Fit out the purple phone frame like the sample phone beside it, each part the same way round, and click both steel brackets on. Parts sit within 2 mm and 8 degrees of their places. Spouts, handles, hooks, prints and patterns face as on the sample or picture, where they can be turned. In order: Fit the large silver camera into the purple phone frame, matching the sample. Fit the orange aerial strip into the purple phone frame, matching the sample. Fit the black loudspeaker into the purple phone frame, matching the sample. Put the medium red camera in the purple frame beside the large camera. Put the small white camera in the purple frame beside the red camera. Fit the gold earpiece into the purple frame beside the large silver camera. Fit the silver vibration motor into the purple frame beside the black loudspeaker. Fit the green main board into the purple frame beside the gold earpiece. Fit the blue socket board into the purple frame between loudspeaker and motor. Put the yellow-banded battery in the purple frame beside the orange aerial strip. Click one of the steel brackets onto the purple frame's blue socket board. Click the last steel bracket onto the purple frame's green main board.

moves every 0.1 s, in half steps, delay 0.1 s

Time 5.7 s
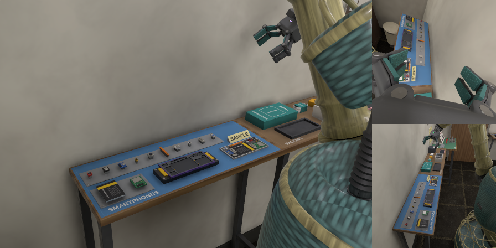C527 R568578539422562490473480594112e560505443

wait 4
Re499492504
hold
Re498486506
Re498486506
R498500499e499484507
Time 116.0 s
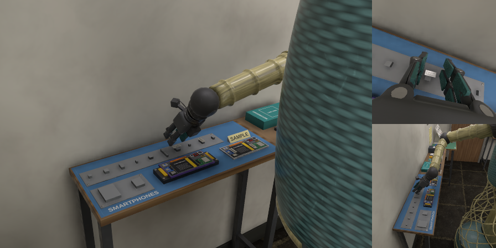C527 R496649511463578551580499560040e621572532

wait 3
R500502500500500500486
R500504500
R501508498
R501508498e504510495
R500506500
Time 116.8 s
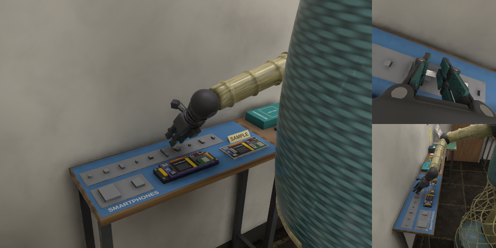C527 R496650511463578551580499560026e621573532

R498504499
R498502499
hold
hold
R500500500500500500492
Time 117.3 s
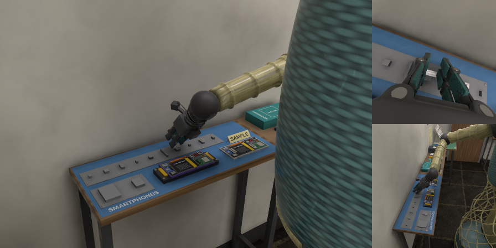C527 R496651511463578551580499560026e621574531

hold
hold
hold
hold
R498500499500500500495
hold
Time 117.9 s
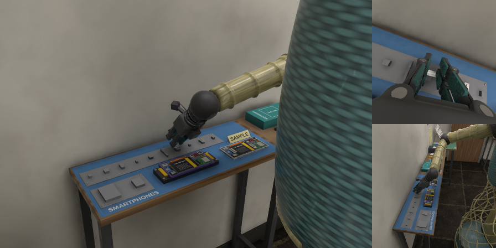C527 R496651511463578551580499560021e621574531

hold
R500494500
R500486500
R500476500
R500470497
R498468493500494500500
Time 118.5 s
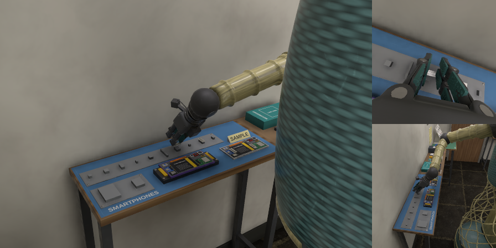C527 R496648511463578551580499560021e622572532

R498472487500488500500
R497478479500478500500
R497488473500470500500
R498494469500466500500
R496498465500464500500e526486501
